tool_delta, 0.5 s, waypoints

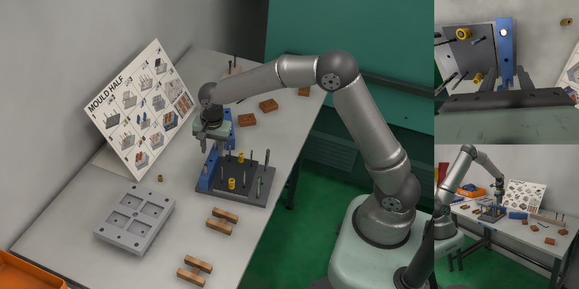R -18 1022 970, 0 100 1, -97 0 26, 43. Base. Camera 1991, 0 72 70, 100 0 0

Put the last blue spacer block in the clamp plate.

R316495514501500461505 B500500500
